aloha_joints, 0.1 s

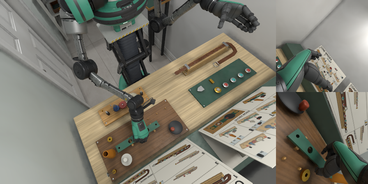R joints 31 24 -34 80 -1 -71 22, 579 -264 31, -1 -42 -91, 100 0 -1, 33, tips 15 14 124, 15 79 126, 6 43 74, -10 40 66, -21 39 60. L joints 3 -1 16 140 19 -55 74, 486 260 391, 80 -60 -5, -60 -80 -2, 96, tips 15 12 123, 21 -106 124, 4 -106 125, -13 -107 122, -28 -104 102. Torso joints 398. Base. Camera 684 -247 770, -40 14 -91, 51 86 -9
[0.045, -0.021, 0.282, 2.447, 0.337, -0.961, 1.289, 1.00, 0.015, 0.012, 0.123, 0.021, -0.106, 0.124, 0.004, -0.106, 0.125, -0.013, -0.107, 0.122, -0.028, -0.104, 0.102, 0.542, 0.422, -0.597, 1.402, -0.018, -1.238, 0.389, 0.34, 0.015, 0.014, 0.124, 0.015, 0.079, 0.126, 0.006, 0.043, 0.074, -0.010, 0.040, 0.066, -0.021, 0.039, 0.060, 0.398, 0.000, 0.000, 0.000]

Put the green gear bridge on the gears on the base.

[0.045, -0.020, 0.283, 2.447, 0.338, -0.961, 1.289, 1.00, 0.015, 0.012, 0.123, 0.021, -0.106, 0.124, 0.004, -0.106, 0.125, -0.013, -0.107, 0.122, -0.028, -0.104, 0.102, 0.534, 0.418, -0.601, 1.389, -0.028, -1.222, 0.397, 0.25, 0.015, 0.020, 0.124, 0.015, 0.073, 0.126, 0.006, 0.044, 0.074, -0.010, 0.040, 0.066, -0.021, 0.039, 0.060, 0.398, 0.000, 0.000, 0.000]
